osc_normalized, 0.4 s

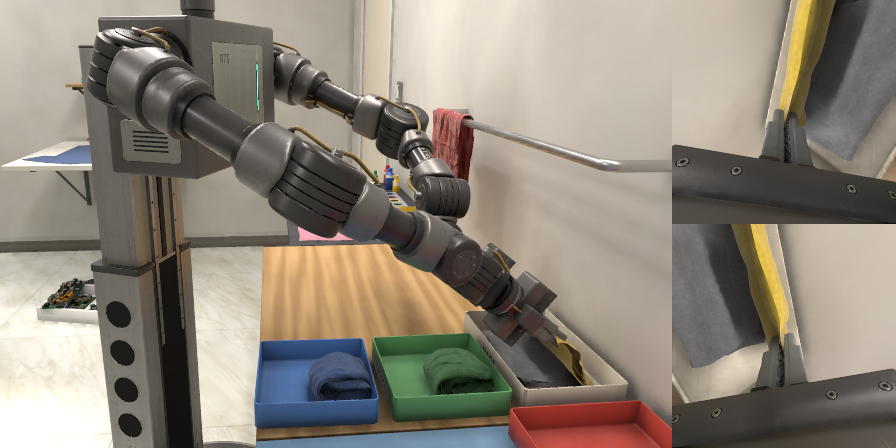R 745 -94 95, 69 39 -61, 56 25 79, 4. L 691 33 94, 76 23 -61, -57 -24 -79, 3. Base. Camera 628 -1026 537, -27 92 -28, 96 28 1

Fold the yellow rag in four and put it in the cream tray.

[-0.010, -0.006, -0.012, -0.004, 0.019, 0.001, 1.00, -0.009, -0.006, -0.011, -0.008, 0.016, 0.003, 1.00, 0.000, 0.000, 0.000]
